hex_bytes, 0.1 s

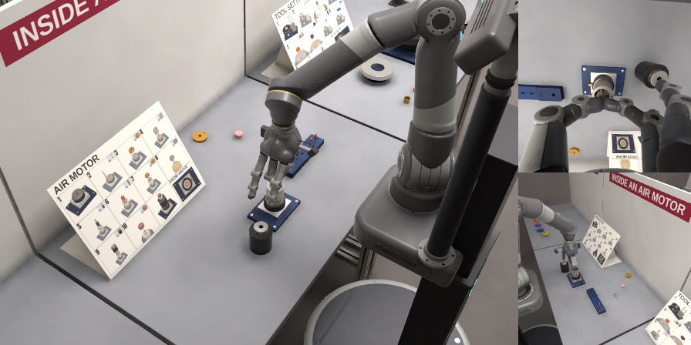R 68 1155 1128, 0 100 -1, -56 -1 -83, 0, tips 0 -12 158, 30 94 176, 0 7 160, -30 95 176. Base. Camera 1311, 1 71 70, 100 -1 0

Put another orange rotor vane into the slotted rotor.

7FF8068168087D47FEFFF800800800800800800800800800800800800800800800
